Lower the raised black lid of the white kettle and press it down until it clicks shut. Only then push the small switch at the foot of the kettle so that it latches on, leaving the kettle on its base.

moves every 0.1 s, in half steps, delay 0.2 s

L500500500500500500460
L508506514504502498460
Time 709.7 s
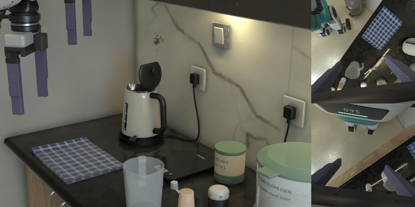C518 R427595542500600500520500598128e392541478 L444574635500600500519500598128e398535583

L519518534512506494460
L531530553520508490500
L542536569528510487500e506504490
L546538577532512485460e504504490
L548540581532512483460e506506490
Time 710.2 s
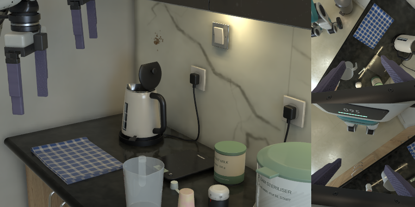C518 R427595542500600500520500598128e392541478 L451580646507599514525485596088e400536582

L548540581532512483475e510506492
L548538581532512483500e512504496
L548538579532512483500e512504500
L548538579532512483500e512504506
L548538579534512483500e514504514
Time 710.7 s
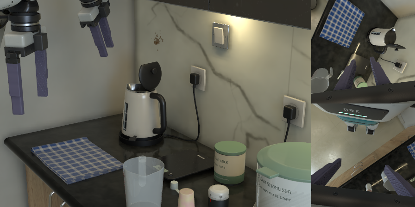C518 R427595542500600500520500598128e392541478 L464592668524589539531455584042e403537582

L550536579534512483500e515502522
L550536577532512483500e515498536
L548536577532512483500e513496550
L546536577532512483500e510498566
L546534575532512483500e504498584
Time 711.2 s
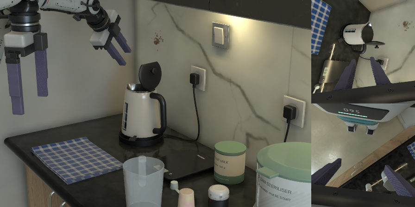C518 R427595542500600500520500598128e392541478 L478602690542569559530428562042e407537591

L544530567528510485500
L535524553522510487500
L523514533516506492500
hold
L502500500
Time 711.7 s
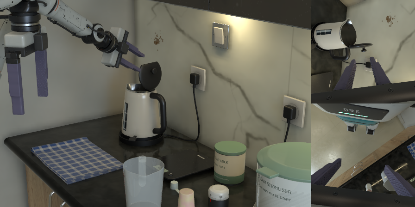C518 R427595543500600500520500598128e392541477 L488609706555549568526413542042e409538611

hold
hold
L510510514
L525522531
L533534545
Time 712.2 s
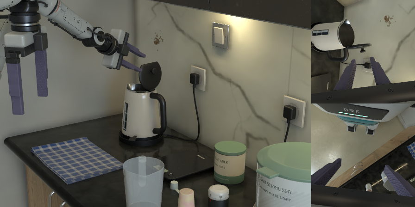C518 R427595542500600500520500598128e392541478 L489610707555548568525413541042e409539613

L535538551500502500500
L533532547
L527528541500500498500
L523524537
L521522534500500500476
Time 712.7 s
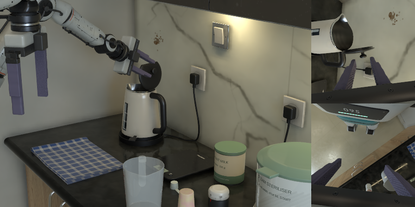C518 R427595542500600500520500598128e392541477 L498619720555548568525413542042e418548626

L517516524
L508506512
L502500504
L500502500
hold
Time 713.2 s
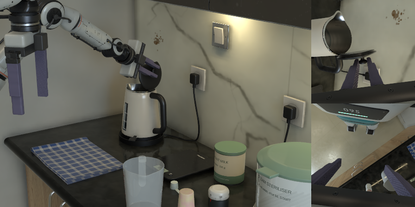C518 R427595542500600500520500598128e392541478 L502622725555549568525413542023e421553630

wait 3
L494502508490496490500
L486502514480490482500
L482502518476488481500
L482504520474488481500
L480506520472488483500
L480510520472488483500
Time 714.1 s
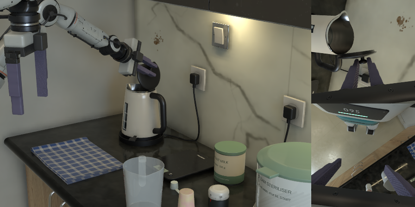C518 R427595542500600500520500598128e392541478 L499622728557551564512418555023e415552637

L482512518472488483500
L482512518472490483500
L484514516472490485500
L484516516470490485500
L486518514470492485500
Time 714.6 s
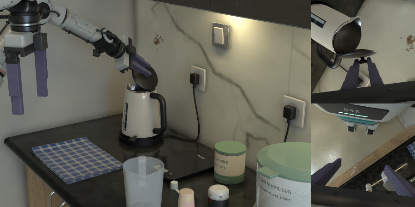C518 R427595542500600500520500598128e392541478 L494624734560558555492436576023e408554645

L486520514470492485500
L488522512470494487500
L488524510470494487500
L490524510468496487500e499530526
L490524508468496487500e507532522
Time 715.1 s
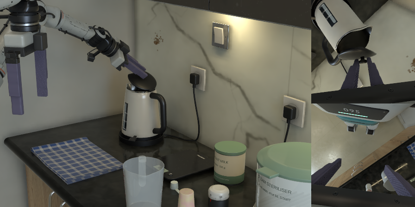C518 R427595542500600500520500598128e392541478 L490629738565563542479462590023e404560654

L494524506470496487500e507534522
L494522504472498487500e507536524
L496520504476500489500e508536520
L498518502480500492500e510532516
L500514500e510520508
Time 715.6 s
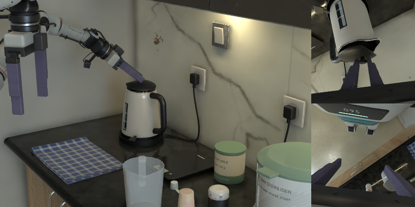C518 R427595542500600500520500598128e392541478 L487635740572564525473493596023e406569660

L502514498496500498500e508510502
hold
L502514500498500502500
hold
hold
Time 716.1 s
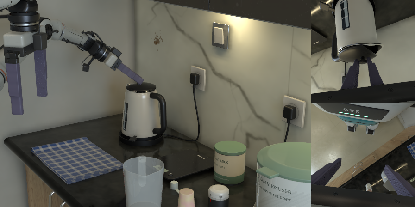C518 R426595542500600500520500598128e392541478 L487636741575563521473500596023e407572661

L502508498498500502510
L502504498498500502519
hold
L502502498
hold
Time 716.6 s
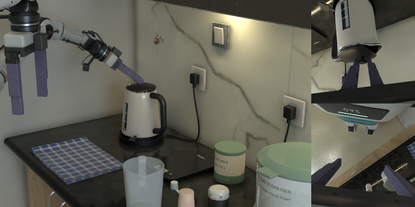C518 R427595542500600500520500598128e392541478 L487636740574564521473500596025e407572661

L496496500
L484488494
L474480483500500500460e497466478
L475484457500500500460e511450460
L480496432500500502460e519440442
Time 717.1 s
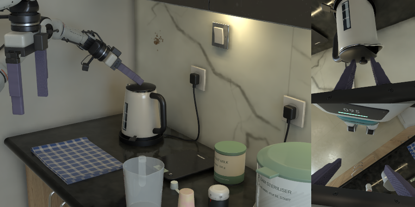C518 R427595543500600500520500598128e392542478 L485635739574564521473500596042e407568658

L486504416500500504500e528442429
L490512408498500504465e532452427
L492526410498500504500e534468433
L494544420498502506500e529484451
L501570448496502508500
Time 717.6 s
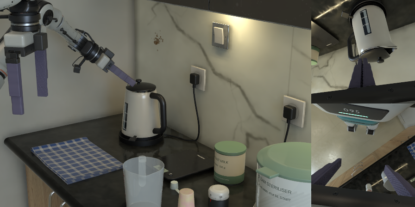C518 R427595542500600500520500598128e392541478 L480635719573565521472500596000e413553640

L505590476496502508500
L506598494496502506500
L506594502498500504500
L504588506
L502580506500500502500
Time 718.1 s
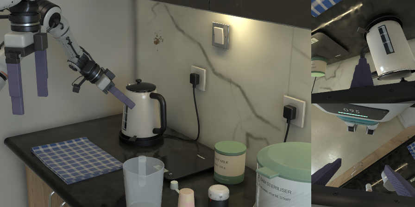C518 R427595542500600500520500598128e392541478 L481657709569570519473500596000e419561644

L502566506
L502548504e495530528
L500524502e492514516
hold
hold
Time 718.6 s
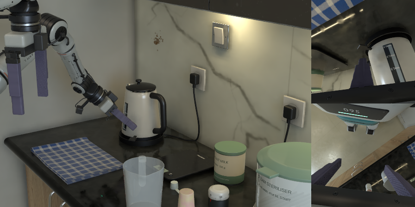C518 R427595542500600500520500598128e392542478 L481675711568571519473500596000e419570652

hold
L500520500
L500540500
L498538500
L500526500
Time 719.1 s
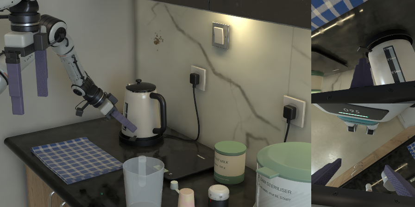C518 R427595542500600500520500598128e392542478 L481678711568571519473500596000e419573653

L500520500
L500516500
L500510500
hold
hold
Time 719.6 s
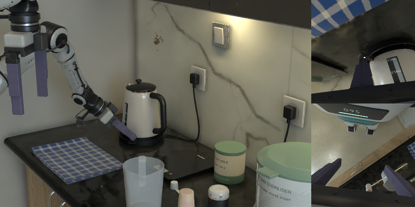C518 R427595542500600500520500598128e392542478 L481685711568571519473500596000e419577656

hold
L494478496
L486450494500500500540
L474434489500500500540
L460432481500500500540
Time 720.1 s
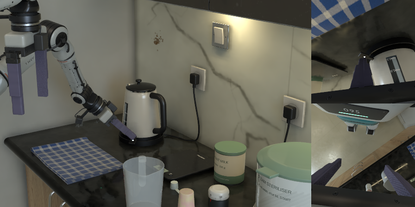C518 R427595543500600500520500598128e392542478 L480679710568571519473500596000e419572653

L449432475500500500540
L441434471498500500540
L439434471498502500540
L441438471500502500540e497456450
L453450477500500500540e505468452
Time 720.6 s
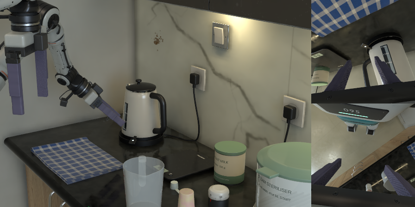C518 R427595542500600500520500598128e392542478 L465660703568571519473500596088e414555642

L468464483
L482480490
hold
hold
hold
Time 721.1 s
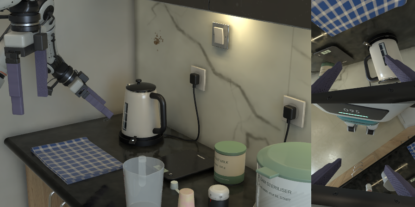C518 R427595542500600500520500598128e392542478 L457652699568571519473500596128e414550634

hold
hold
hold
hold
hold
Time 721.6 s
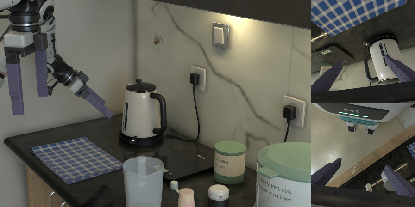C518 R427595542500600500520500598128e392542478 L457652699568571519473500596128e414550634

hold
hold
hold
hold
hold
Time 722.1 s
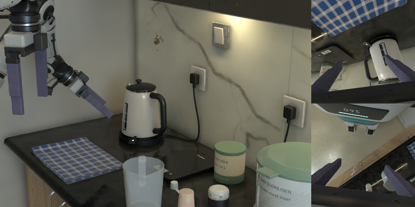C518 R427595542500600500520500598128e392542478 L457652699568571519473500596128e414550634

done
